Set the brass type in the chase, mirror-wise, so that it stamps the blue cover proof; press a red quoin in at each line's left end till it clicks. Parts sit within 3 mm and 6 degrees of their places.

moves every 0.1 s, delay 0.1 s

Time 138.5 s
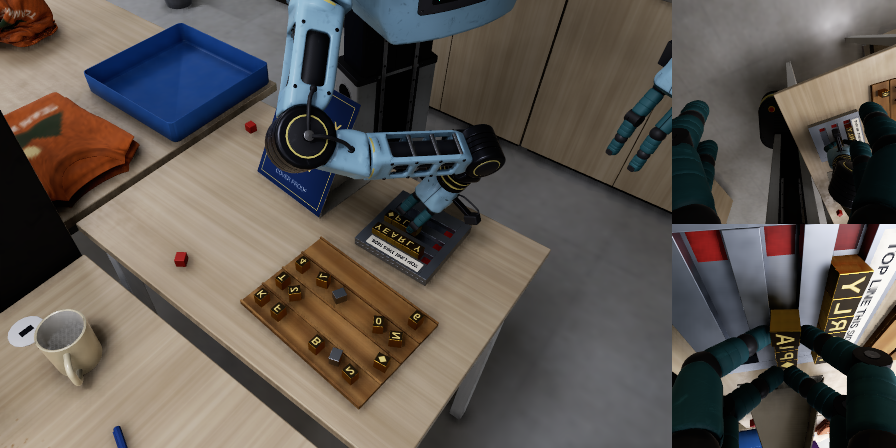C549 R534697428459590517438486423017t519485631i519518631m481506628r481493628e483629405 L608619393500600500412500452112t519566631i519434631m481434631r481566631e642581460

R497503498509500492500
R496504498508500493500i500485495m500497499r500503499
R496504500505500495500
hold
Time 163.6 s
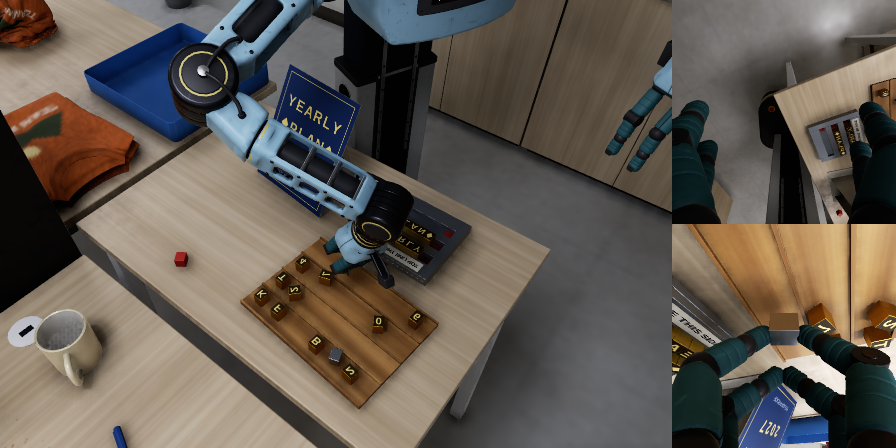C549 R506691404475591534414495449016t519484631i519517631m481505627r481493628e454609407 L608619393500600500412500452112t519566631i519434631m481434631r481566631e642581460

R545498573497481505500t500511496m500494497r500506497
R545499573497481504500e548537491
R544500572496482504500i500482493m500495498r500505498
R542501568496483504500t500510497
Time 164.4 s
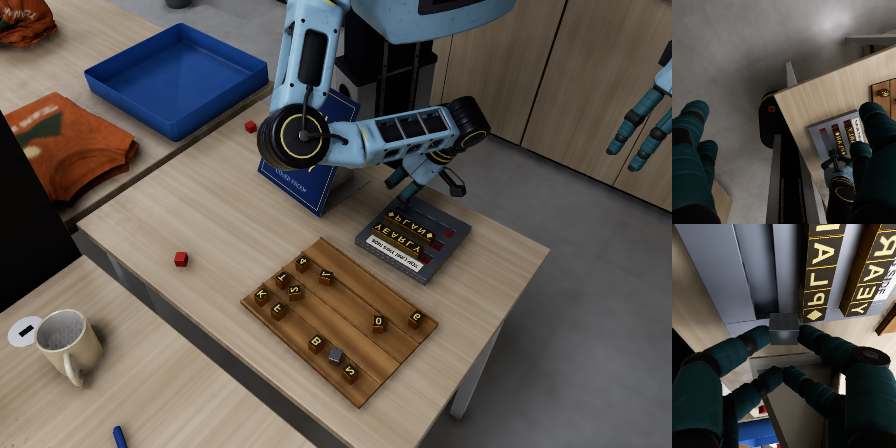C549 R530692442458589516438484423016t519484631i519517631m481505628r481493628e483630406 L608619393500600500412500452112t519566631i519434631m481434631r481566631e642581460

Ri500485494
R500500502t500509497m500497499r500503499
Ri500484494m500496498r500504498
Rt500511496i500482492m500494496r500506497
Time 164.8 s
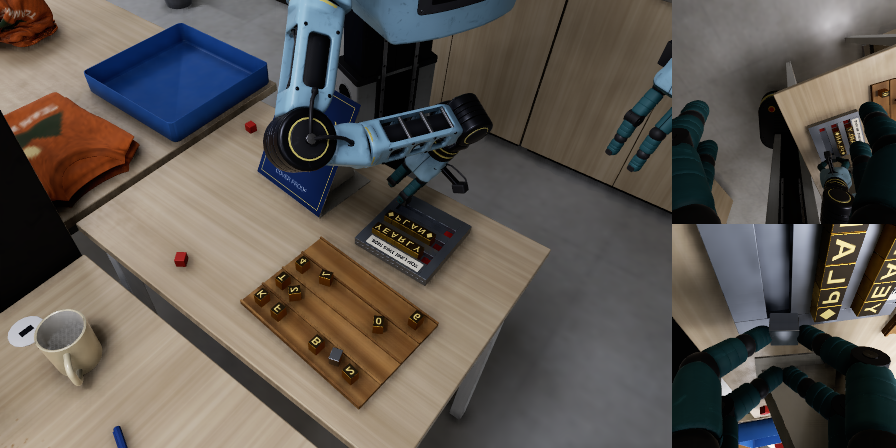C549 R530692443458589516438484423017t519484631i519517631m481505628r481492628e484631406 L608619393500600500412500452112t519566631i519434631m481434631r481566631e642581460

R500503501i500481492r500507497
R499509502500500499500i500482493m500494497r500506497
R498512502
R498512502i500481492r500506497
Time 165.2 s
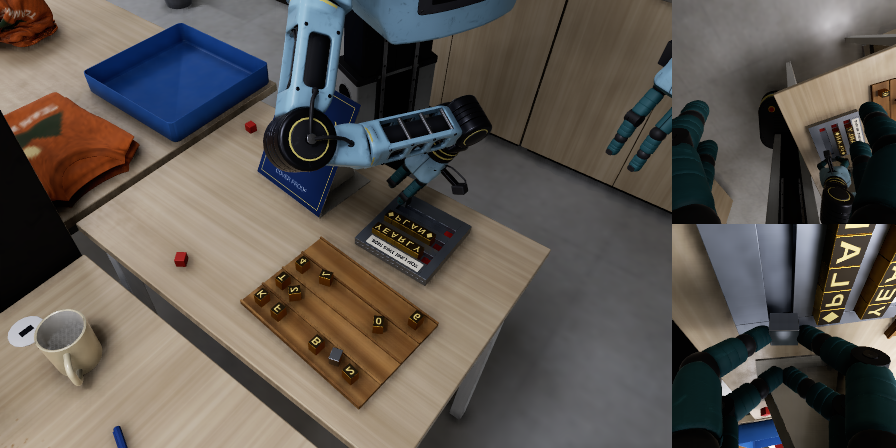C549 R530694444458589516438485423016t519484631i519517631m481505627r481493628e483631407 L608619393500600500412500452112t519566631i519434631m481434631r481566631e642581460

R500509501m500493497
R501506502501500499500
R501503502503500497500
R499502500507500494500
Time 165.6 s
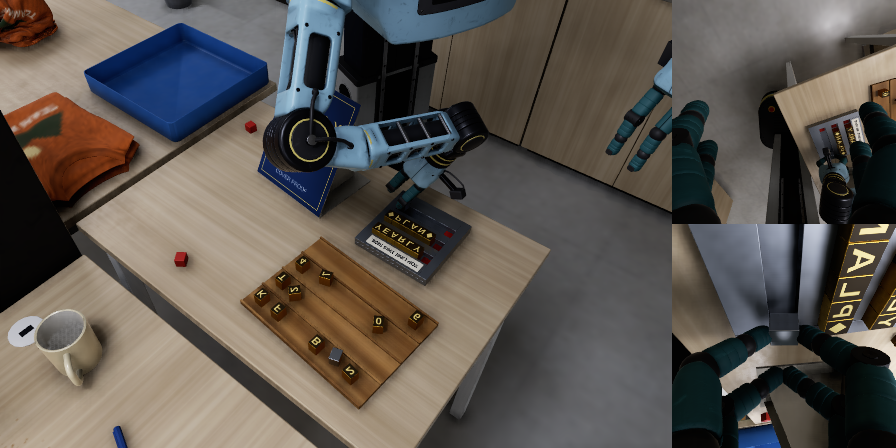C549 R530697444459590517438486423016t519484631i519517631m481505627r481493628e483631407 L608619393500600500412500452112t519566631i519434631m481434631r481566631e642581460

R498502499509500492500
R496503498509500492500
R496503500506500494500
R497502501504500497500
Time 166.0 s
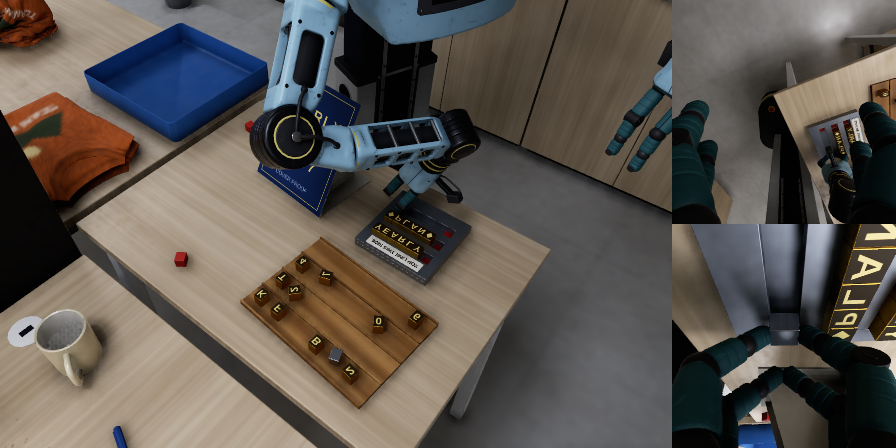C549 R529698443466591525437498422016t519484631i519517631m481505627r481493628e477629407 L608619393500600500412500452112t519566631i519434631m481434631r481566631e642581460

hold
hold
hold
R500500501
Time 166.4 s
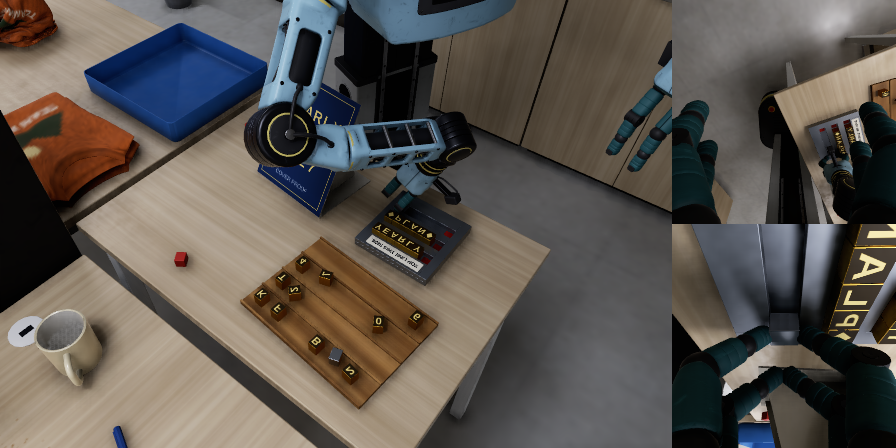C549 R529698443467591527437500422016t519484631i519517631m481505627r481493628e476629407 L608619393500600500412500452112t519566631i519434631m481434631r481566631e642581460

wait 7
Ri500482493m500494497
Rt500505499i500491497m500498499r500502499
R499500501t500499500i500501500m500501500r500499500
Rt500498500i500503500m500504500r500496500
Rt500496500i500504500m500505500r500495500
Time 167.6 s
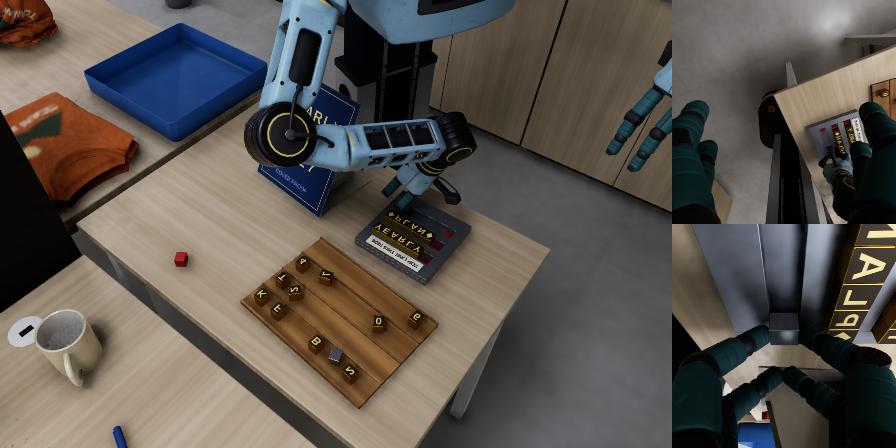C549 R529698443467591527437500422019t519482631i519518631m481506628r481491628e476629407 L608619393500600500412500452112t519566631i519434631m481434631r481566631e642581460

R499501501t500495500i500505500m500511502r500491502
Rt500495500i500506500m500512503r500490503
Rt500498500m500511503r500491503
Ri500505500
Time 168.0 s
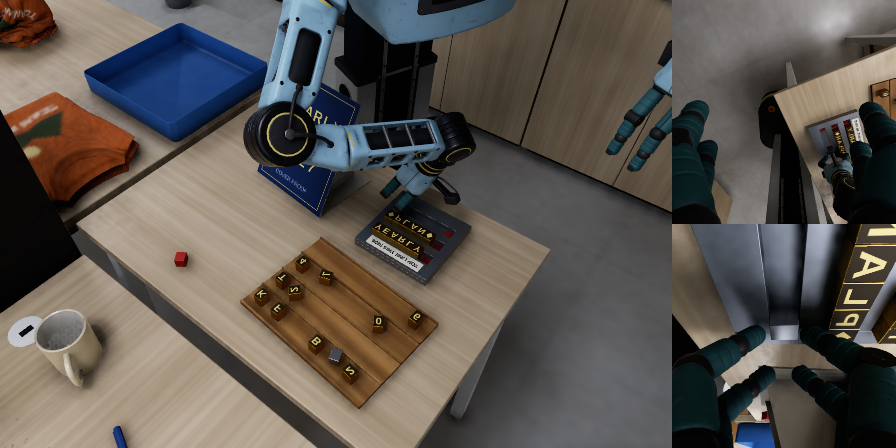C549 R529698444467591527437500422027t519478631i519521630m481517630r481482630e476629407 L608619393500600500412500452112t519566631i519434631m481434631r481566631e642581460

R500500501i500505501m500504501
Ri500505501r500498500
Ri500505501
Ri500505501m500501500r500499500
R499498500
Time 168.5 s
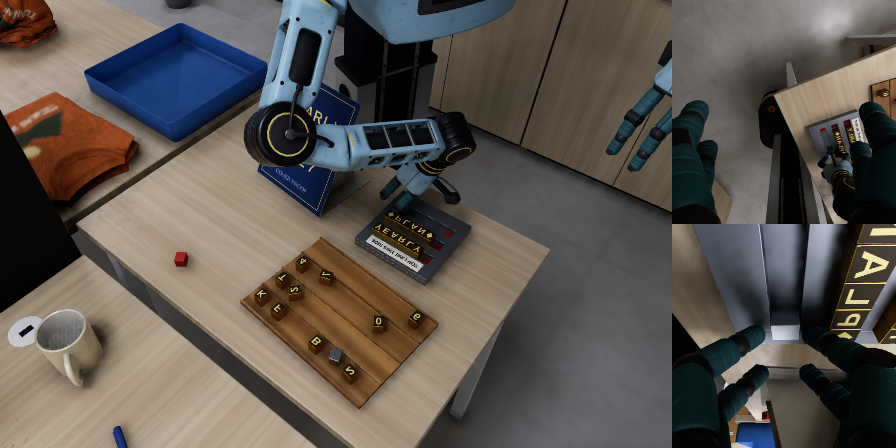C549 R529698444467591527437500422027t519478631i519522630m481521631r481479631e476629407 L608619393500600500412500452112t519566631i519434631m481434631r481566631e642581460

R499495500i500506501
R499490500
R499486501i500505501
R498484497500497500500
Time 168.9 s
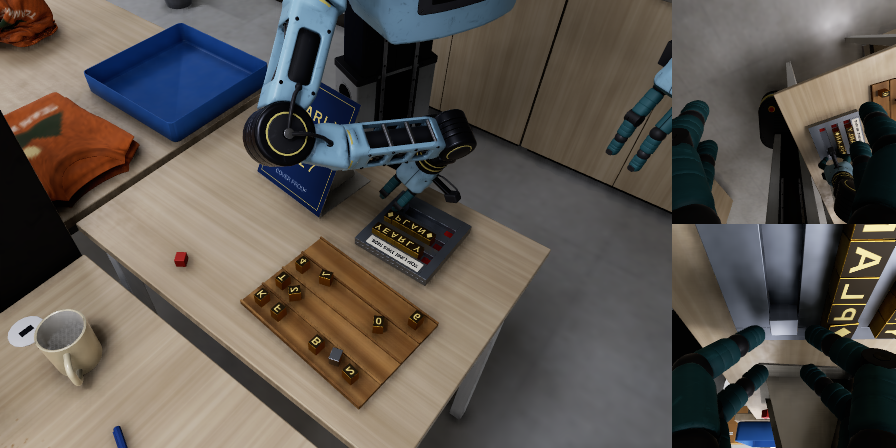C549 R529695443468591527437500422031t519478631i519526631m481522631r481478631e476628406 L608619393500600500412500452112t519566631i519434631m481434631r481566631e642581460

R496484489500494500500i500500501
R491487472500487500500i500496500
R485491453500479500500
R480494438500472501500i500496499
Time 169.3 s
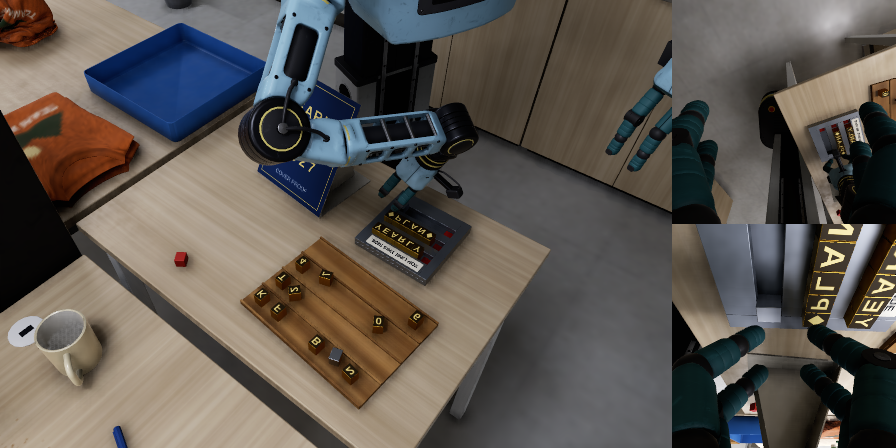C549 R526691436465591523447501415030t519478631i519524632m481522631r481478631e474624404 L608619393500600500412500452112t519566631i519434631m481434631r481566631e642581460

R478497428499468501500
R477498424499466501500
R477499423499466500500
R477499423500465500500
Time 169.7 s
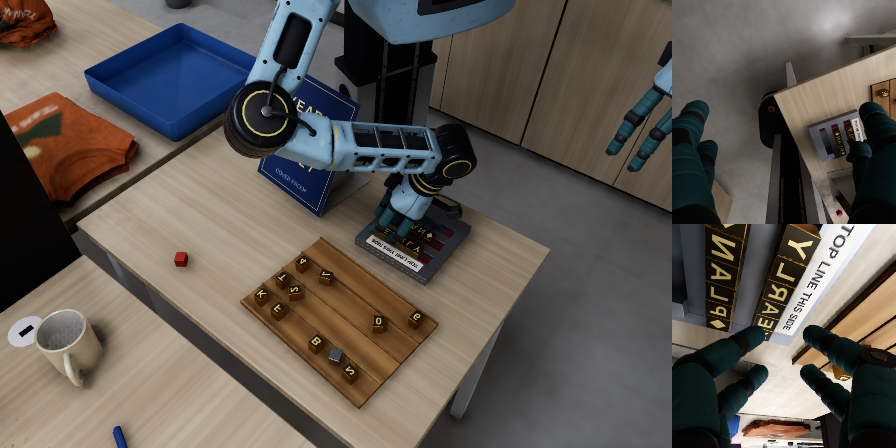C549 R518691408459591507486501401028t519478631i519522631m481522631r481478631e470615401 L608619393500600500412500452112t519566631i519434631m481434631r481566631e642581460

R477499422499465500500
R477499422499465500500
R477499422499465500500
R478499422499465500500
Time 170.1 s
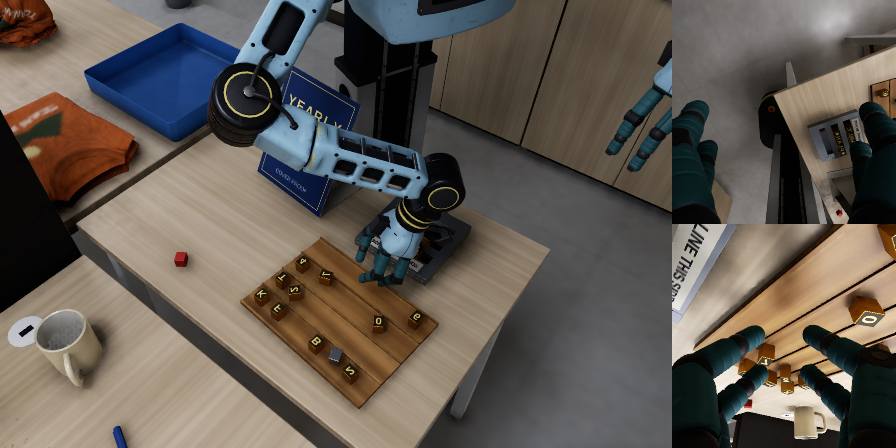C549 R511690385459591493520501402028t519478631i519522631m481522631r481478631e465609400 L608619393500600500412500452112t519566631i519434631m481434631r481566631e642581460

R478499422498465500500
R479500423498465500500
R480502425498466500500
R482506436498471500500
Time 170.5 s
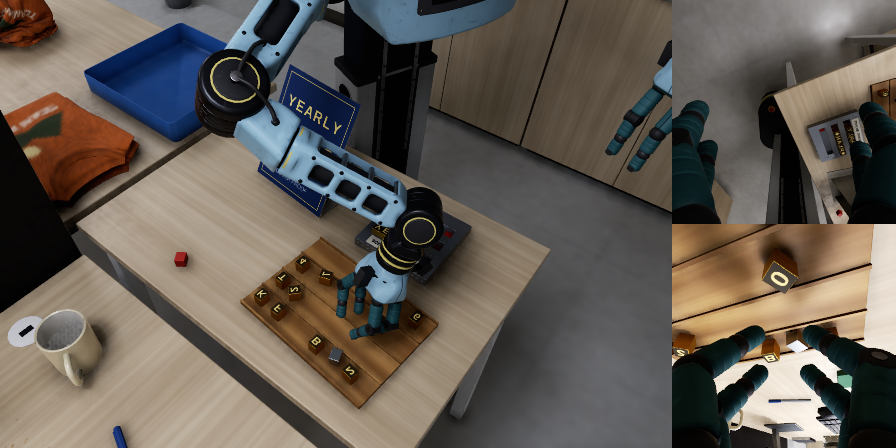C549 R505691359465591478555501417028t519478631i519522631m481522631r481478631e463605400 L608619393500600500412500452112t519566631i519434631m481434631r481566631e642581460

R487510452498478500500
R492509471498485500500
R497506486
hold
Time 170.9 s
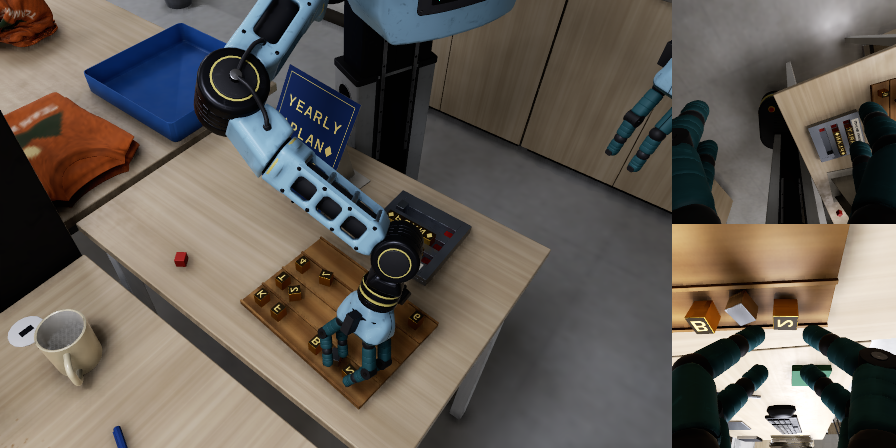C549 R501694346470591470571501429028t519478631i519522631m481522631r481478631e463605399 L608619393500600500412500452112t519566631i519434631m481434631r481566631e642581460

hold
hold
R500501501500501500500
R500506502500505500500
R500512502500510500500
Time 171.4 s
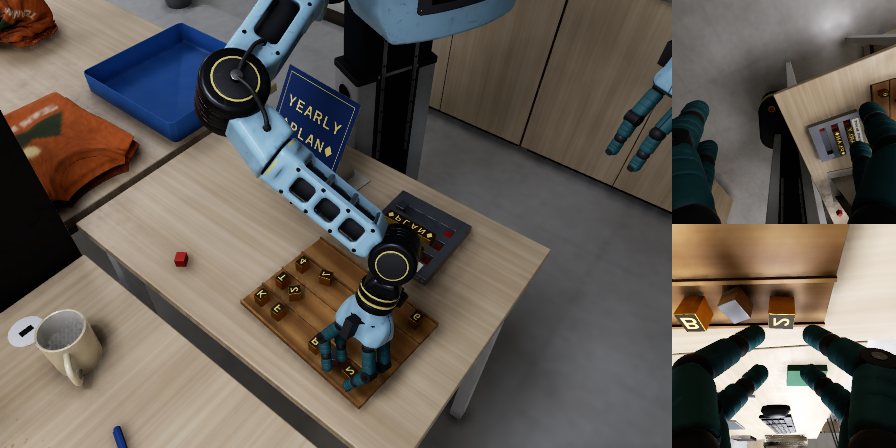C549 R501694346470591470571500430028t519478631i519522631m481522631r481478631e463605399 L608619393500600500412500452112t519566631i519434631m481434631r481566631e642581460

R500514502500509500500
R500513502t500505500i500495500m500495500r500504500
R500508502
R500504502t500505500r500504500
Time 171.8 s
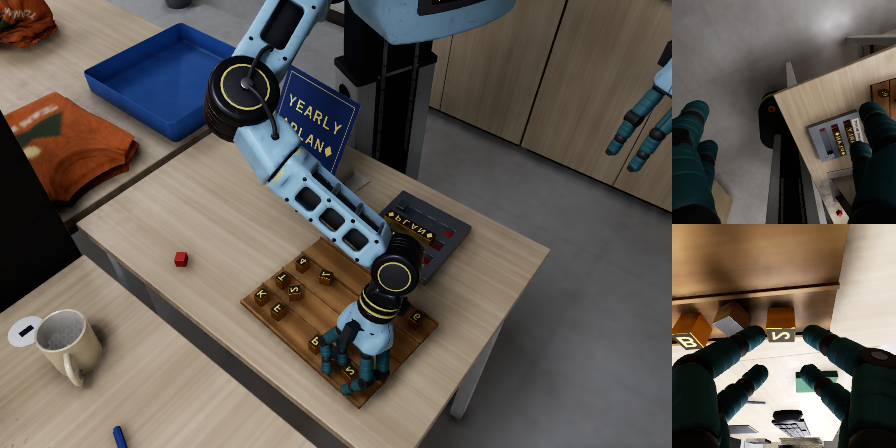C549 R501699346468591473565500424024t519480631i519521631m481520631r481480631e466608399 L608619393500600500412500452112t519566631i519434631m481434631r481566631e642581460

Rt500505500i500495500m500496500r500504500
Rt500499500i500500501m500496500r500504500
Rt500503499i500494499m500495499r500504499
Rt500509496i500486494m500488495r500512495
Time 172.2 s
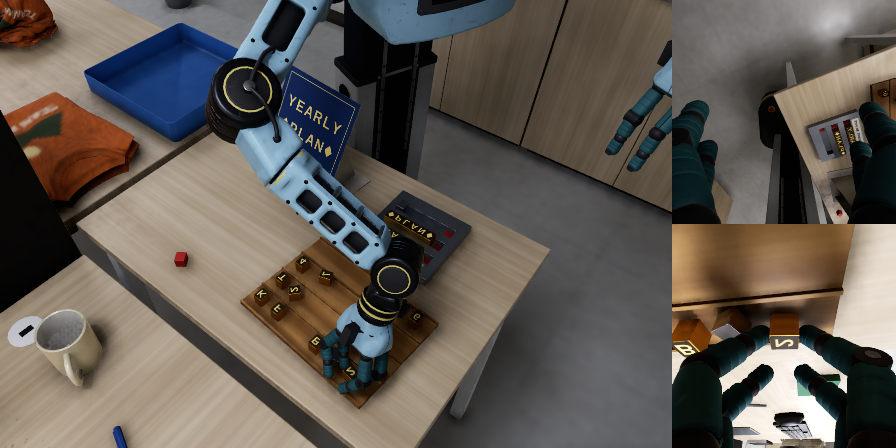C549 R501700346468591473565500424020t519482631i519519632m481515631r481484631e466608399 L608619393500600500412500452112t519566631i519434631m481434631r481566631e642581460

Rt500515494i500478490m500482491r500518491
R500498501t500515494i500478489m500483491r500517491
R500491502t500515494i500477490m500488494r500512494
R501483503500501500500
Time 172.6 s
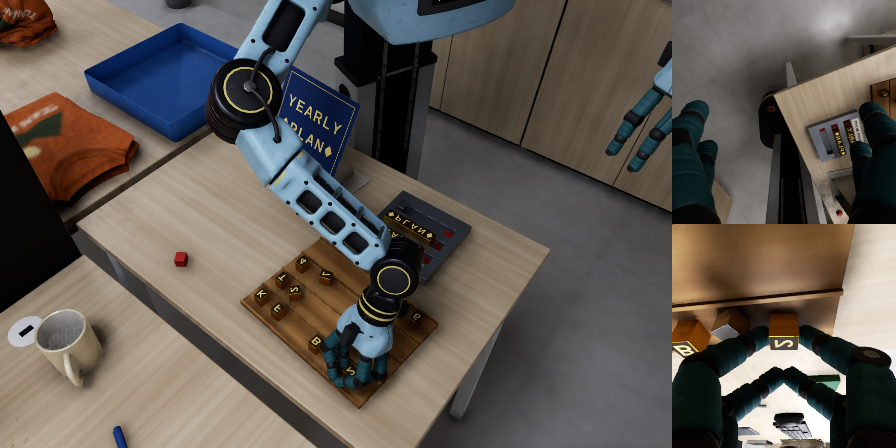C549 R501700346468591473565500424016t519484630i519516631m481505627r481494626e466607399 L608619393500600500412500452112t519566631i519434631m481434631r481566631e642581460

R503478509500503499500
R506477518499507499500
R512480536499515499500
R518485553498523499500
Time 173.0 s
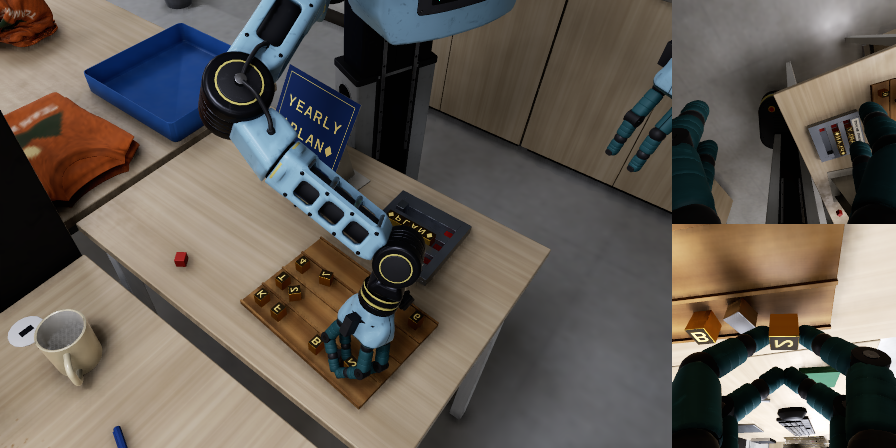C549 R502693349467591474561499421016t519484630i519516631m481505627r481494627e463605399 L608619393500600500412500452112t519566631i519434631m481434631r481566631e642581460

R523491567498529499500
R525495573497531499500
R526498576497532500500
R526499577497533500500
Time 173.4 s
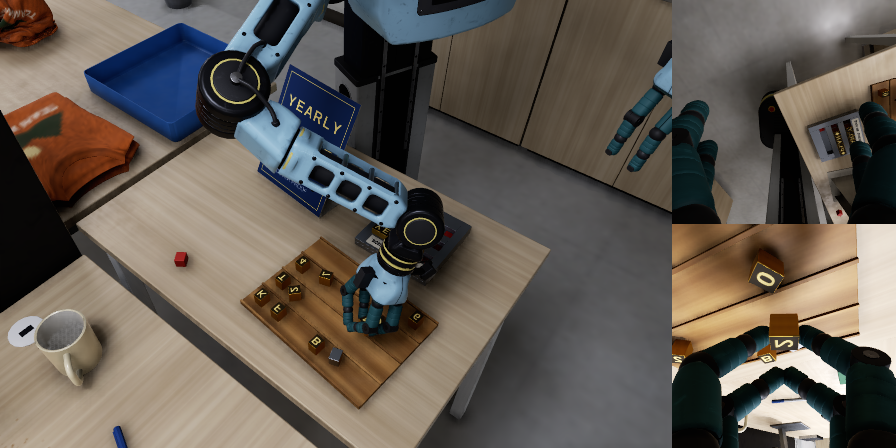C549 R510690373462591483530495405016t519484630i519516631m481505627r481494627e464607400 L608619393500600500412500452112t519566631i519434631m481434631r481566631e642581460

R527499578497533500500
R528499578497533500500
R528499578497533501500
R528499578497533501500
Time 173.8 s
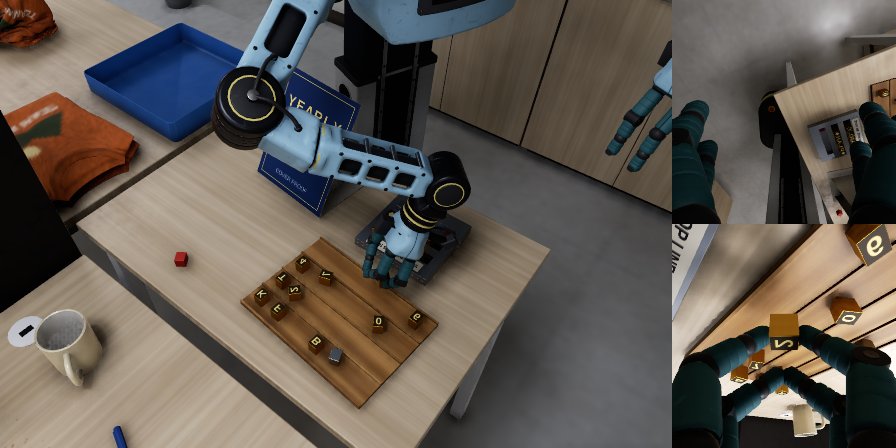C549 R517690395458590493499491400016t519484630i519516631m481505627r481494627e470614400 L608619393500600500412500452112t519566631i519434631m481434631r481566631e642581460

R529499578497533501500
R529500578497533501500
R529500576498532501500e533524506
R528501572498531502500e534521506
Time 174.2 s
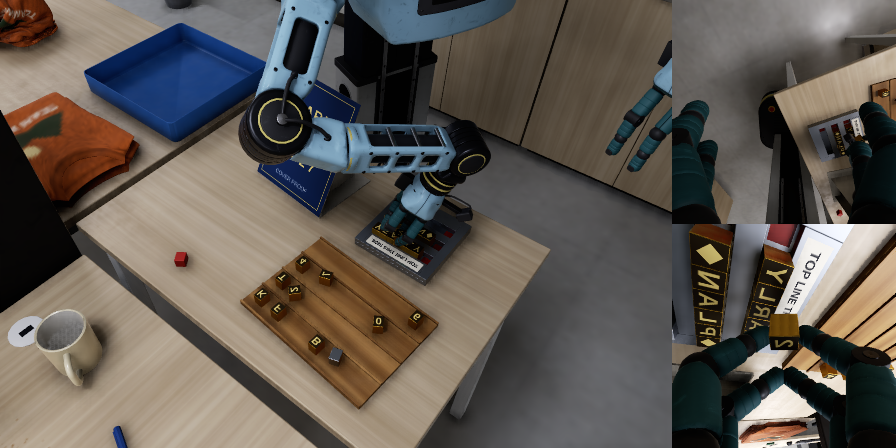C549 R528690423457590506459487410016t519484630i519516631m481505627r481494627e479624402 L608619393500600500412500452112t519566631i519434631m481434631r481566631e642581460

R522502558499525502500
R516503542499518501500
R509503524
R504502512500505500500
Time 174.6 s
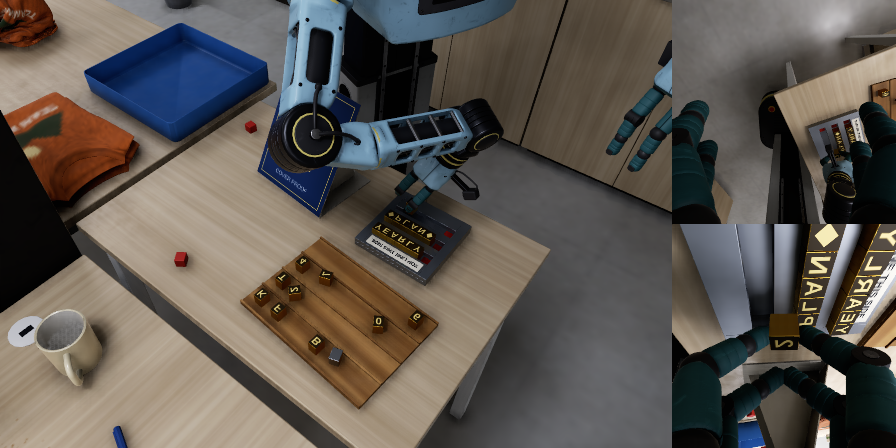C549 R534691438458589514440484421016t519484630i519516631m481505627r481494627e487629404 L608619393500600500412500452112t519566631i519434631m481434631r481566631e642581460

hold
hold
hold
R499505501
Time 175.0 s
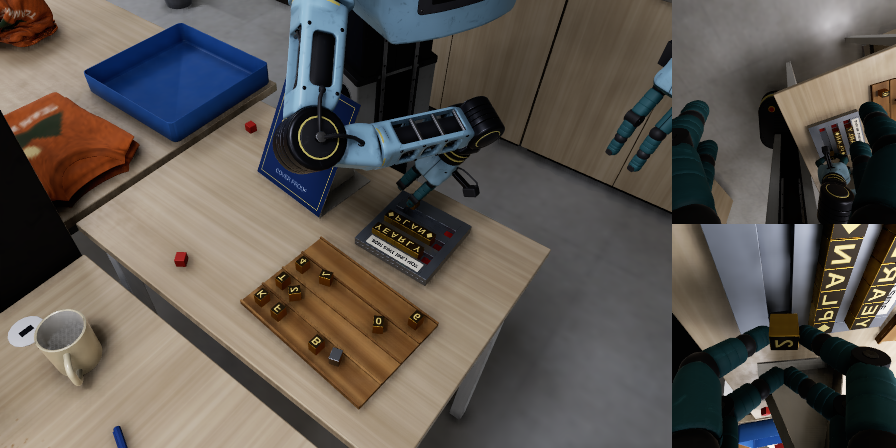C549 R534692440458589516438484423016t519484630i519516631m481505627r481494627e487629405 L608619393500600500412500452112t519566631i519434631m481434631r481566631e642581460

R498511502
R498514502
R499512502
R500508502501500499500
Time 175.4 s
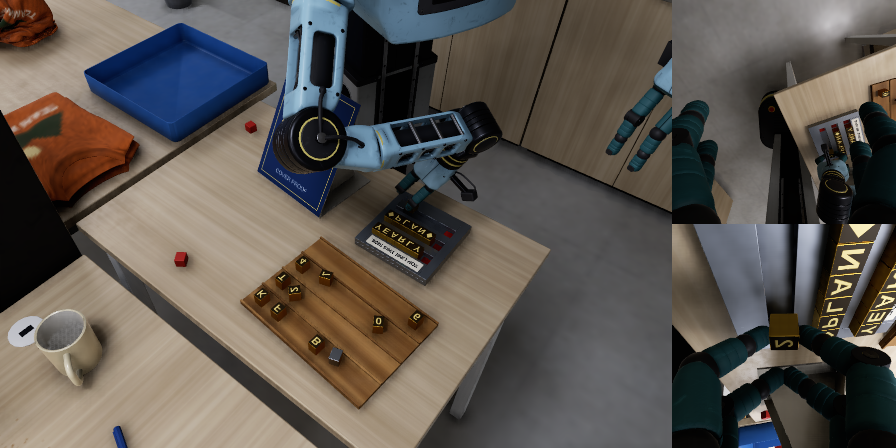C549 R534695440458589516438484423016t519484630i519516631m481505627r481494627e487630405 L608619393500600500412500452112t519566631i519434631m481434631r481566631e642581460

R501504502502500498500
R500502500505500495500
R498502499508500493500
R497503498509500492500
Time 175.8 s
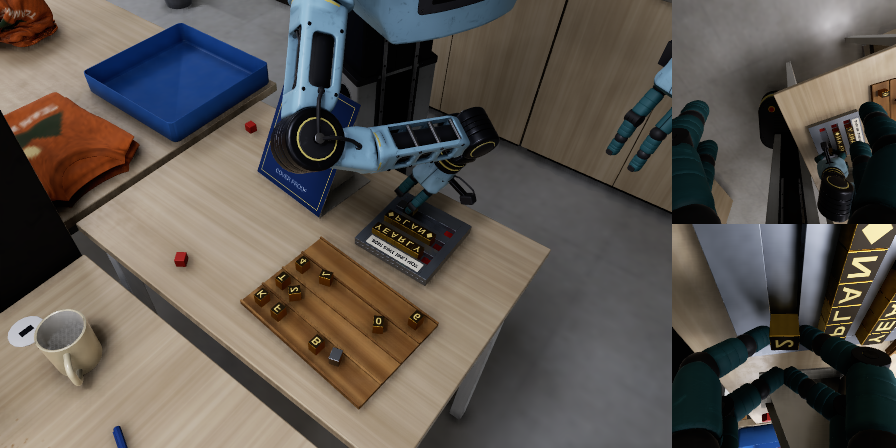C549 R534697440463590521438492422016t519485630i519517631m481505627r481494627e485630405 L608619393500600500412500452112t519566631i519434631m481434631r481566631e642581460

R496505499508500493500
R496504500
R497502502t500514495i500476488r500510495
R498500502501500499500
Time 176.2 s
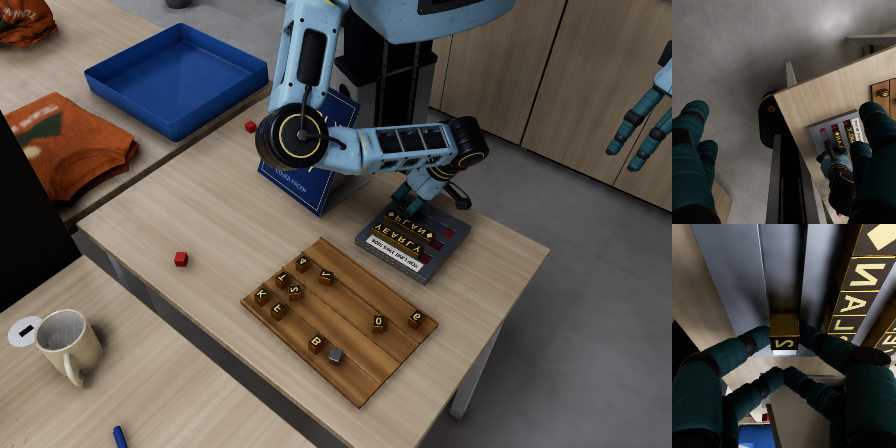C549 R533698440467591526437500422016t519484630i519517631m481505627r481494627e480628405 L608619393500600500412500452112t519566631i519434631m481434631r481566631e642581460

hold
R499500501
hold
Rt500514495i500478490
hold
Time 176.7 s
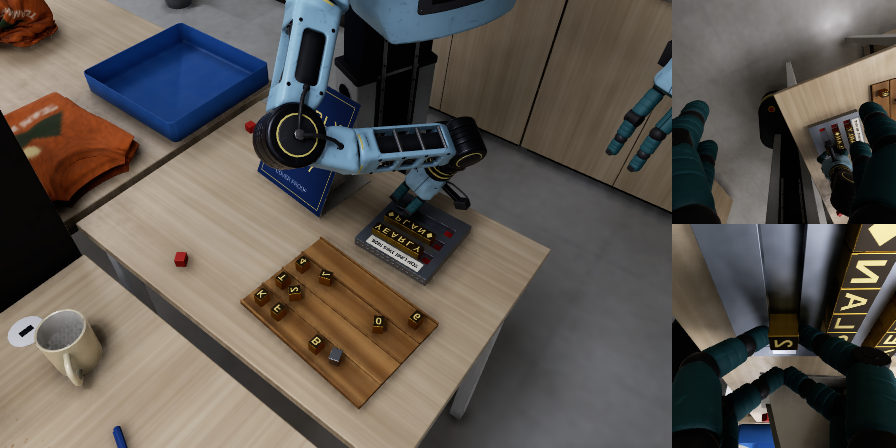C549 R533698440467591527437500422016t519484631i519516631m481505627r481494627e480628405 L608619393500600500412500452112t519566631i519434631m481434631r481566631e642581460

Rt500507498i500488496m500495498r500505498
Rt500501500i500500499m500501500r500501500
Rt500498500i500502500m500502500r500498500
Rt500496500i500504500m500504500r500496500
Rt500495500i500504500m500504500r500495500
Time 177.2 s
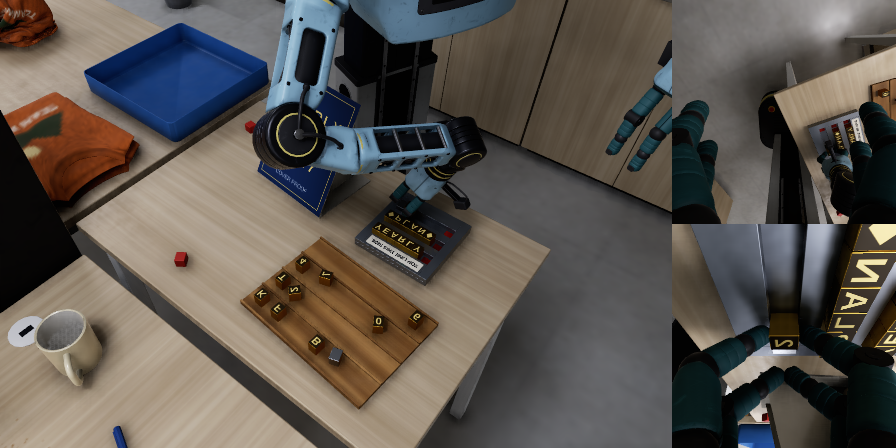C549 R533698440467591527437500422020t519482631i519518631m481508627r481492627e480628405 L608619393500600500412500452112t519566631i519434631m481434631r481566631e642581460

Rm500503500
Rr500498500
Ri500503500
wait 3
Ri500503501
R500498501t500499499
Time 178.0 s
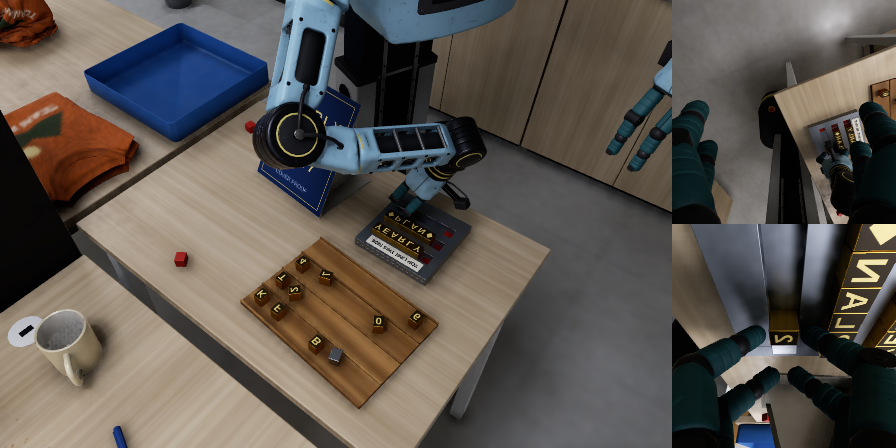C549 R533698440467591527437500422026t519478631i519521630m481511627r481489627e480628405 L608619393500600500412500452112t519566631i519434631m481434631r481566631e642581460

R500495501i500504501
R500490501t500501500
R499486501
R498484497500499500500i500499500m500505501r500496501
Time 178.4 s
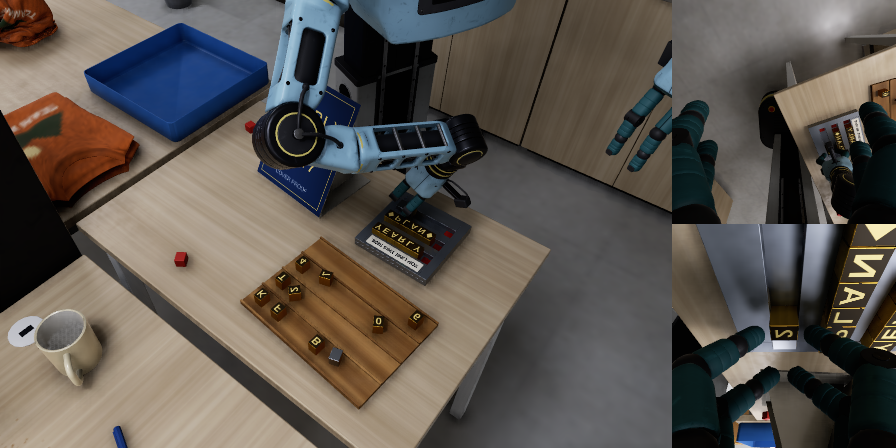C549 R533695440468591527437501422029t519479631i519524631m481511627r481489627e479627405 L608619393500600500412500452112t519566631i519434631m481434631r481566631e642581460

R496484489500497500500i500498500m500508503r500493503
R492487475500494500500t500499500m500509503r500492503
R487490457500490501500m500507503r500493503
R481494441500487501500m500505502r500495502
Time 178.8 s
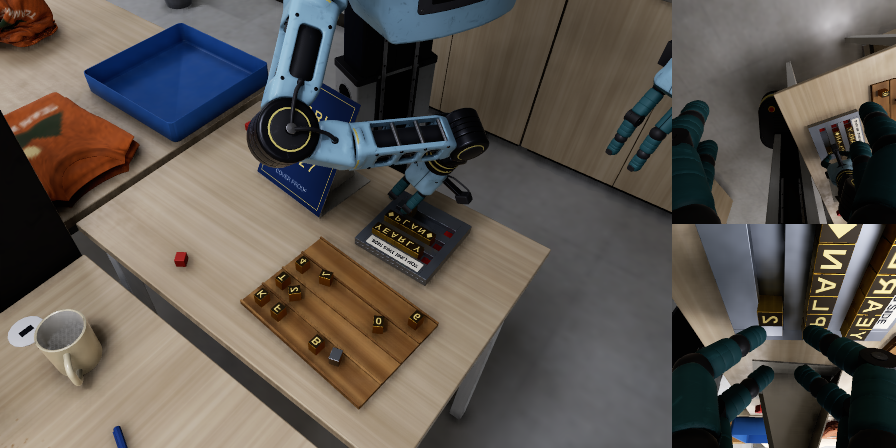C549 R530691433466591525442501419028t519478631i519522631m481519630r481482630e477623403 L608619393500600500412500452112t519566631i519434631m481434631r481566631e642581460

R478497431500484501500m500503501
R477498427499483500500
R477499426499482500500
R477499426499482500500m500501500r500499500
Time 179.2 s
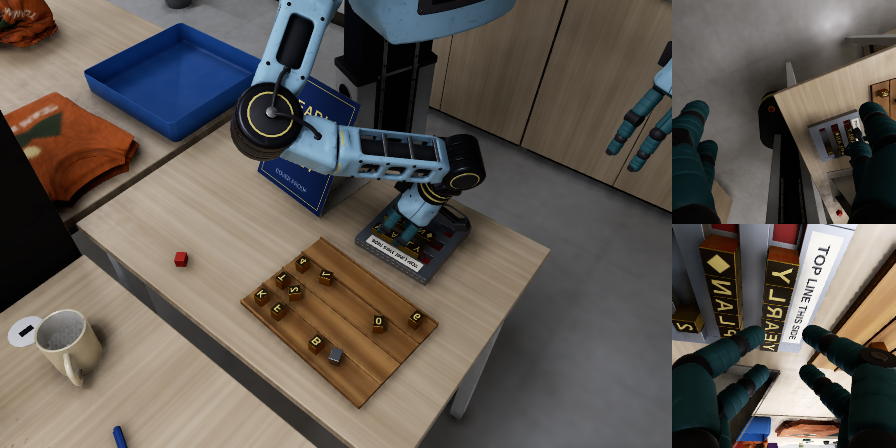C549 R523690410462591519458501409028t519478631i519522631m481521631r481479631e472616400 L608619393500600500412500452112t519566631i519434631m481434631r481566631e642581460

R477499426499483500500
R477500426499483500500
R478502427499483500500
R480506437499485500500
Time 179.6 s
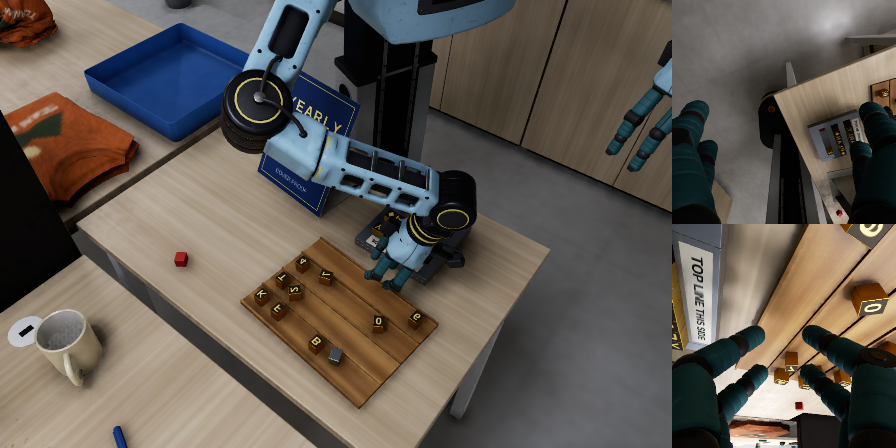C549 R516691385459591511476501403028t519478631i519522631m481522631r481478631e470611398 L608619393500600500412500452112t519566631i519434631m481434631r481566631e642581460

R485510452499488500500
R490510470499492500500
hold
R499503495
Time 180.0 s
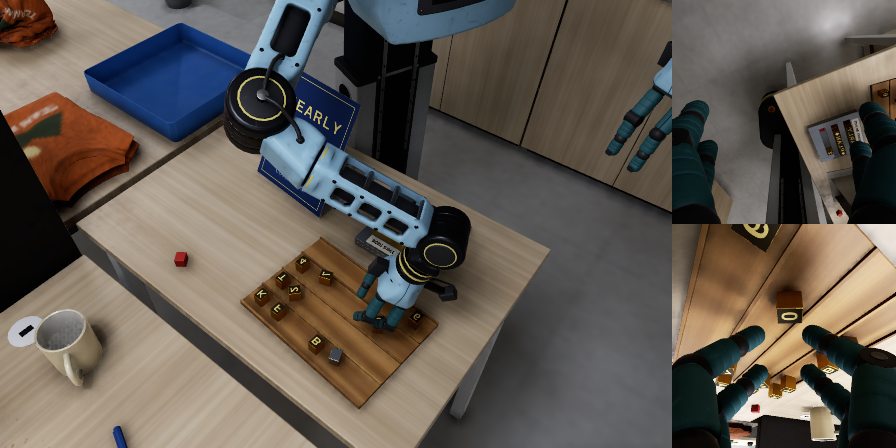C549 R512694372458591507486501401028t519478631i519522631m481522631r481478631e472611398 L608619393500600500412500452112t519566631i519434631m481434631r481566631e642581460

R500501500
hold
hold
R501506502499500500500
R501512503
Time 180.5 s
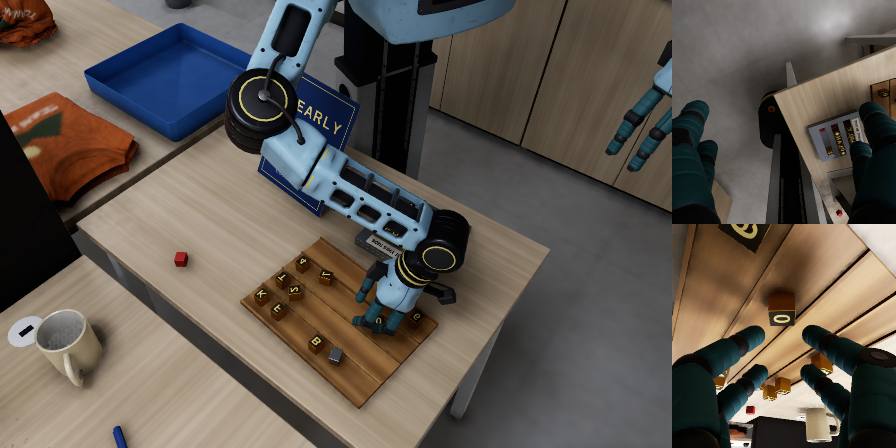C549 R511694372458591506486501401028t519478631i519522631m481522631r481478631e472611398 L608619393500600500412500452112t519566631i519434631m481434631r481566631e642581460

R501515503
R500513502t500504500i500495500m500495500r500505500
R500508502
R500504501t500504500m500495500r500505500
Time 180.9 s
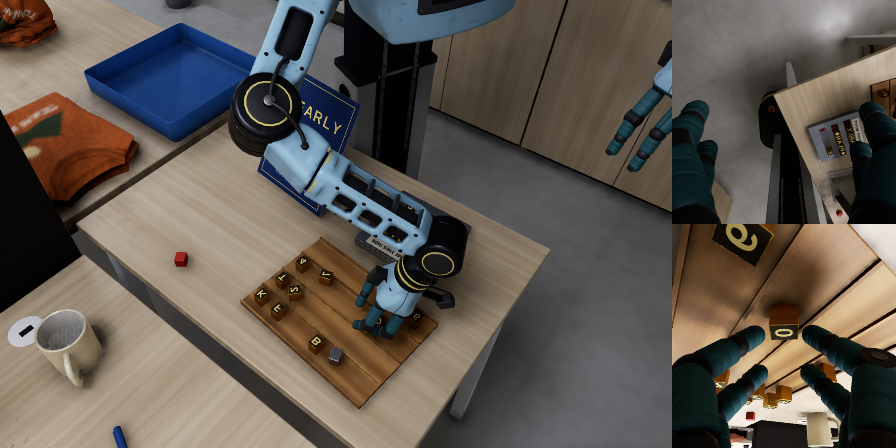C549 R512699372458591506486500401024t519479631i519520631m481520631r481480631e473613398 L608619393500600500412500452112t519566631i519434631m481434631r481566631e642581460

Rt500504500i500495500m500495500r500505500
Rt500504500i500500501
Rt500503499i500495498m500495498r500505498
Rt500508497i500486494m500488495r500512495
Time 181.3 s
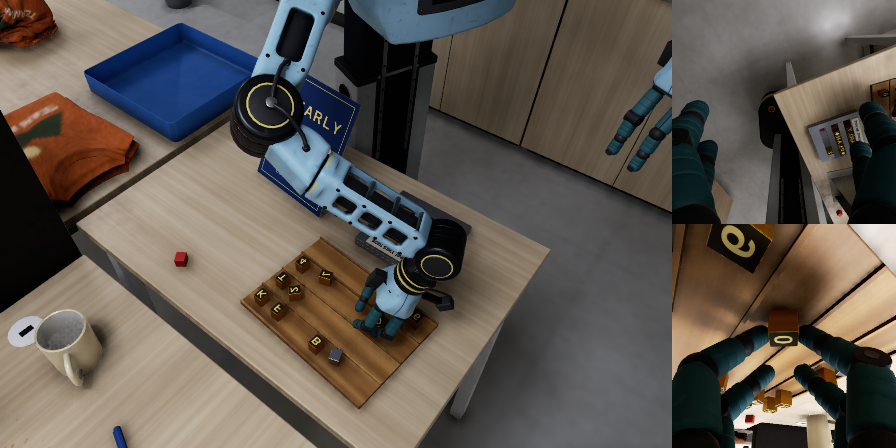C549 R512699372458591506487500401019t519483631i519518632m481514631r481486631e474613398 L608619393500600500412500452112t519566631i519434631m481434631r481566631e642581460

Rt500512495i500477490m500481491r500519491
R500498501t500513495i500478490m500483492r500517492
R500491502t500515494i500477490m500487494r500513494
R501484503500501500500
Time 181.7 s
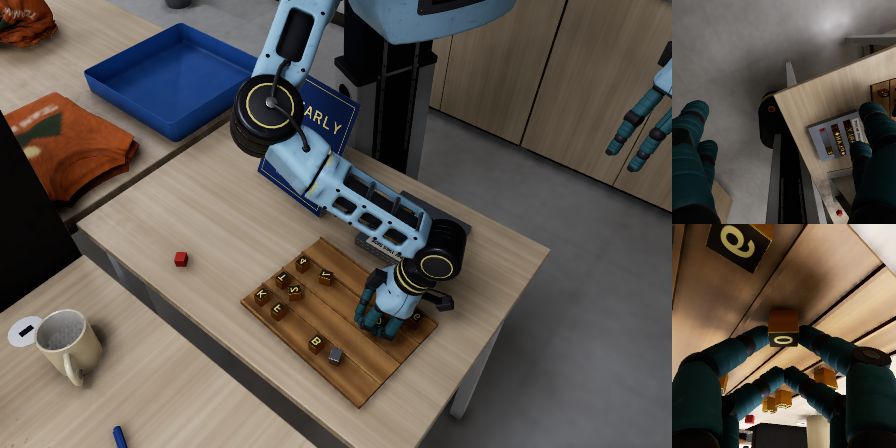C549 R512699372458591506487500401016t519484630i519516631m481506627r481494627e473613398 L608619393500600500412500452112t519566631i519434631m481434631r481566631e642581460

R503478509499502500500
R507477517498504500500
R513480535497508501500
R520486551497512501500t500513495i500478491m500489495r500511495
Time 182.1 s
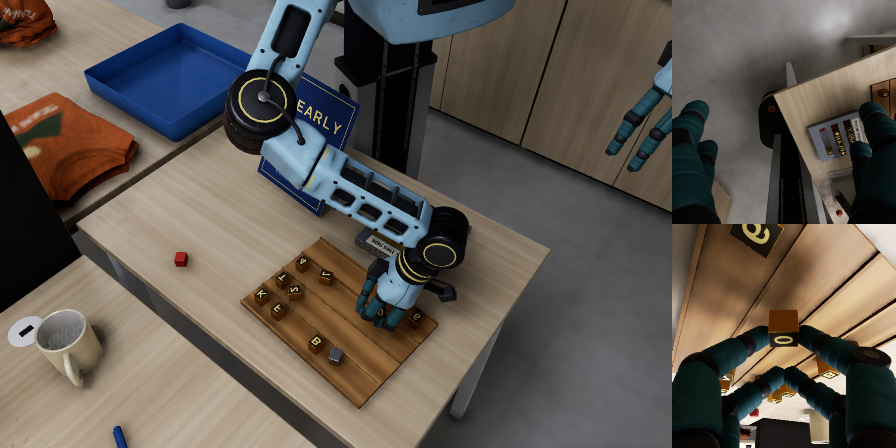C549 R513693375459591505484499401016t519484630i519516631m481506627r481494627e471611398 L608619393500600500412500452112t519566631i519434631m481434631r481566631e642581460

R525492565497515502500
R527496571496517502500
R528498574496518502500i500479491m500490495r500510495
R528499574496518502500t500512495i500480491m500491495r500509495
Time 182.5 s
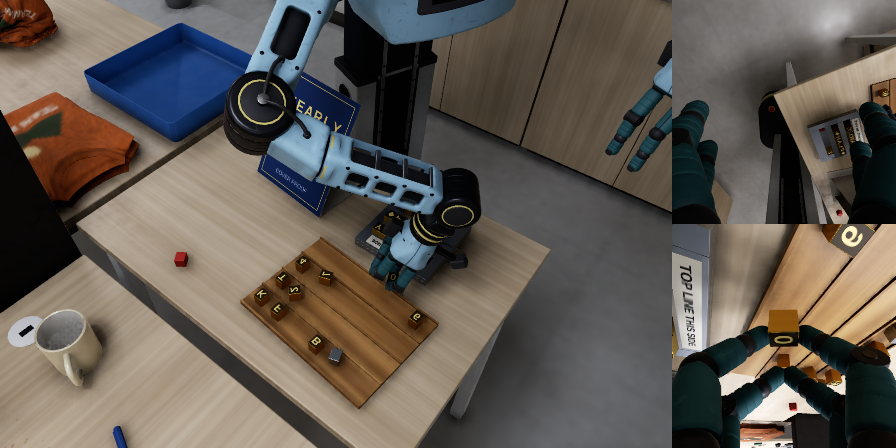C549 R521690395458591508468494405016t519484630i519516631m481506628r481494628e473615399 L608619393500600500412500452112t519566631i519434631m481434631r481566631e642581460

R528500574496518502500t500512496i500481492m500492496r500508496
R529500574496517502500t500511496
R529500573497517502500
R527501569497516503500i500482492m500493496r500507496
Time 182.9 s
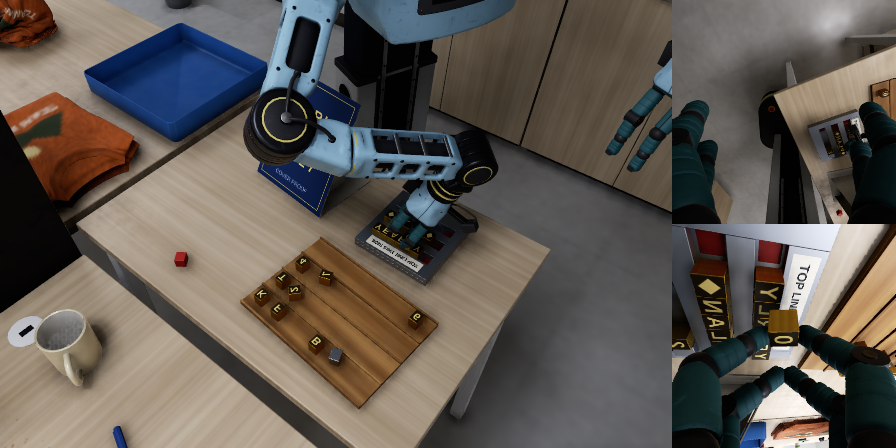C549 R530691419458590511451488414016t519484630i519516631m481506628r481494628e481623401 L608619393500600500412500452112t519566631i519434631m481434631r481566631e642581460

R522502556498513502500e530519508
R515503540498509502500e524510503
R508503523e515502499
R503501510500503500500
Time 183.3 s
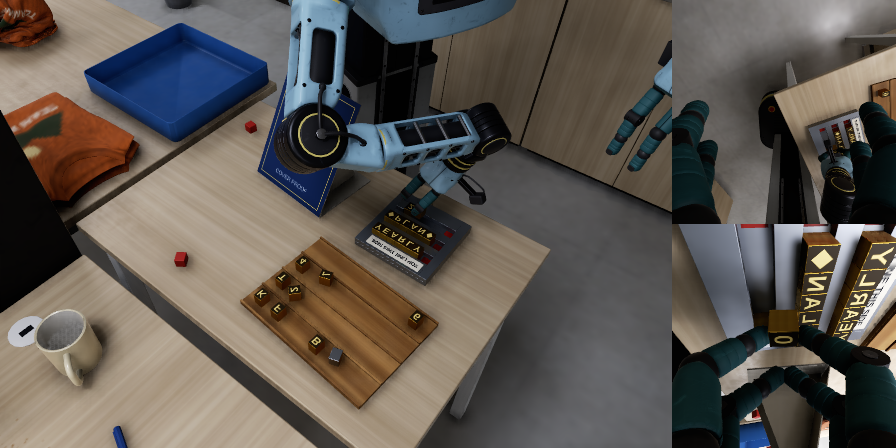C549 R537691436458590514440484422016t519484630i519516631m481506628r481494628e490628403 L608619393500600500412500452112t519566631i519434631m481434631r481566631e642581460

Rt500512496i500480492m500491496r500509496
hold
R500500501
hold
